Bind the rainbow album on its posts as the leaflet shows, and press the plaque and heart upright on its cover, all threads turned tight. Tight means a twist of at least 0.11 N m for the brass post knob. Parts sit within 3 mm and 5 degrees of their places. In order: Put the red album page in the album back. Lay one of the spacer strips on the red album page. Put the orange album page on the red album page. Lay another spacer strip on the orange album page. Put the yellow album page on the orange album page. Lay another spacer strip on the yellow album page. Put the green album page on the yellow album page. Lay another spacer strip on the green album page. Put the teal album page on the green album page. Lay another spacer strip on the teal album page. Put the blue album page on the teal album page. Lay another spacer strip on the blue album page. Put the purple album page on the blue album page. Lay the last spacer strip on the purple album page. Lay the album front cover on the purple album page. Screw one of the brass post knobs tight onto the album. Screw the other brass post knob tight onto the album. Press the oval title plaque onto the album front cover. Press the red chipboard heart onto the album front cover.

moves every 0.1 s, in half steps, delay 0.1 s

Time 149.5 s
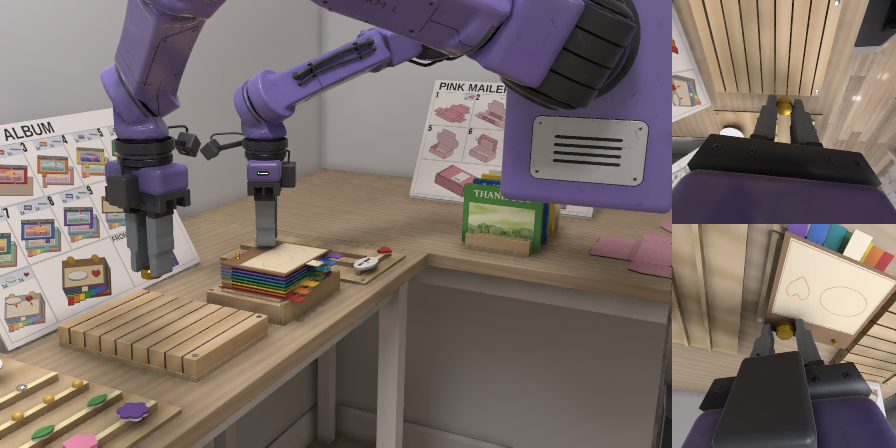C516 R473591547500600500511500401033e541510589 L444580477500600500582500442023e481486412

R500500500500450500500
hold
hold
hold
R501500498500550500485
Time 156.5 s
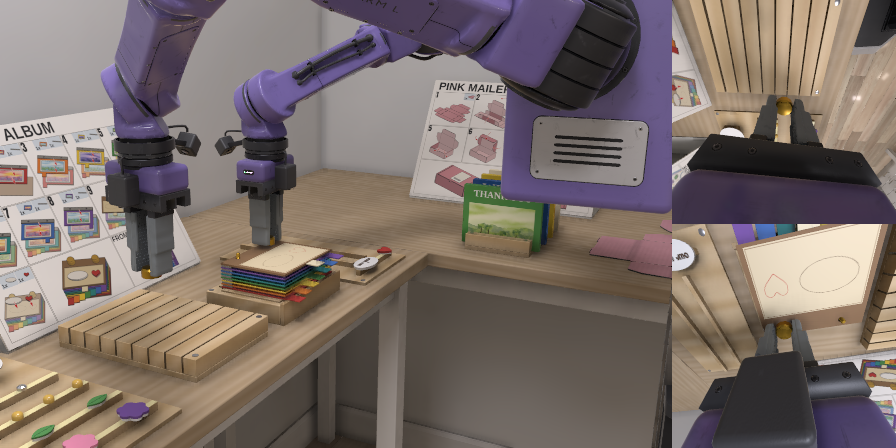C516 R473591547500600500445500416024e540508589 L445580477500600500582500442023e481486412

R500500500500644500500e491472488
R500500500500644500500
R500500500500644500500
R500500500500644500500e491468484
R500500500500644500500
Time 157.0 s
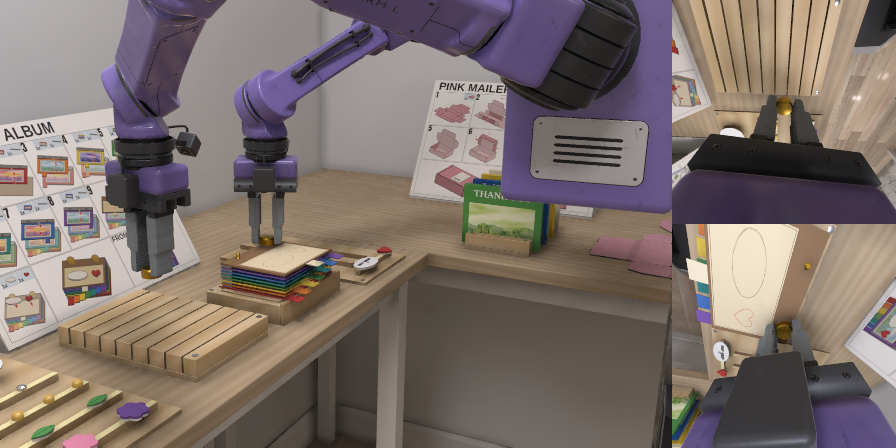C516 R473591547500600500401500510024e539501586 L445580477500600500582500442023e481487412

R500500500500646500500e492470482
R500500500500646500500
R500500500500646500500
R500500500500644500500e489464471
R500500500500644500500
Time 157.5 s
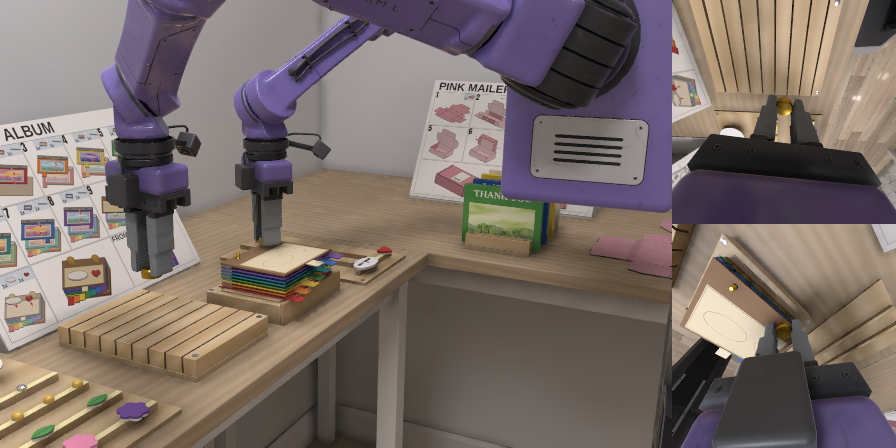C516 R473591547500600500465500594024e537493581 L445580477500600500582500442023e481486412

R500500500500644500500e490468469
R500500500500644500500
R500500500500644500500
R500500500500644500500e490468458
R500500500500644500500
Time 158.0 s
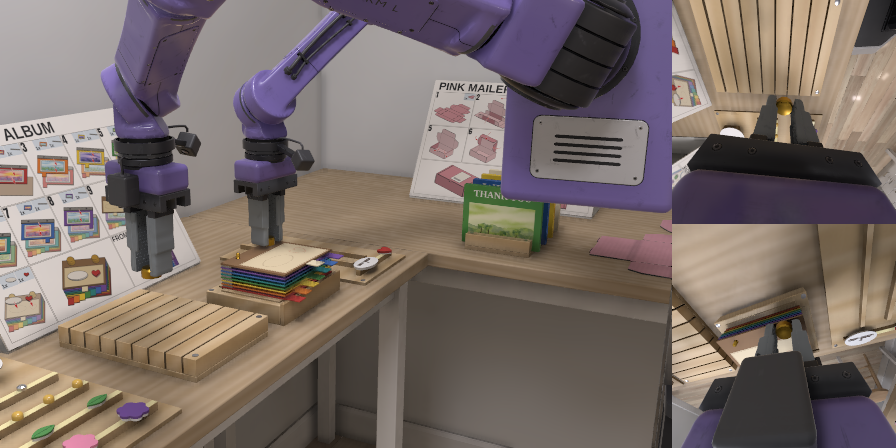C516 R473591547500600500567500574024e534485574 L444580477500600500582500442023e481486412

R500500500500644500500
R499500502500638500500e490472452
R499500502502596501500
R499500502502550501500
hold
